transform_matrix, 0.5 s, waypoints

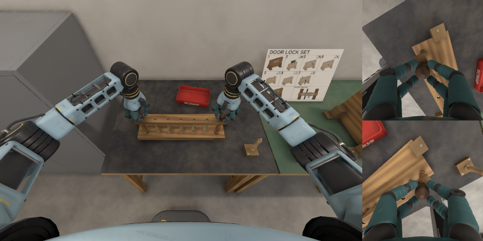R 528 -187 190, -1 1 -100, -58 -82 0, 16, tips 18 -17 131, 19 16 131, -19 16 131, -19 -16 131. L 530 183 189, 0 0 -100, 91 -42 0, 17, tips 19 17 131, 19 -16 131, -19 -16 131, -19 17 131. Base. Head 0 55. Camera 127 0 731, 57 0 -82, 0 -100 0
right matrix: 0.818 -0.576 -0.008 0.528 -0.576 -0.818 0.006 -0.187 -0.010 0.000 -1.000 0.190; gripper: 0.016; thumb: 0.018 -0.017 0.131; index: 0.019 0.016 0.131; middle: -0.019 0.016 0.131; ring: -0.019 -0.016 0.131
left matrix: 0.420 0.908 0.001 0.530 0.908 -0.420 0.002 0.183 0.002 0.000 -1.000 0.189; gripper: 0.017; thumb: 0.019 0.017 0.131; index: 0.019 -0.016 0.131; middle: -0.019 -0.016 0.131; ring: -0.019 0.017 0.131
base: 0.000 0.000 0.000
head: -0.002 0.961

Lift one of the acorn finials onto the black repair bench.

right matrix: 0.830 -0.558 -0.010 0.528 -0.558 -0.830 0.004 -0.187 -0.010 0.002 -1.000 0.189; gripper: 0.009; thumb: 0.018 -0.013 0.131; index: 0.019 0.012 0.131; middle: -0.019 0.011 0.131; ring: -0.019 -0.011 0.131
left matrix: 0.400 0.917 -0.001 0.530 0.917 -0.400 0.001 0.183 0.001 -0.001 -1.000 0.189; gripper: 0.009; thumb: 0.019 0.013 0.131; index: 0.019 -0.012 0.131; middle: -0.019 -0.011 0.131; ring: -0.019 0.013 0.131
head: 0.000 0.959
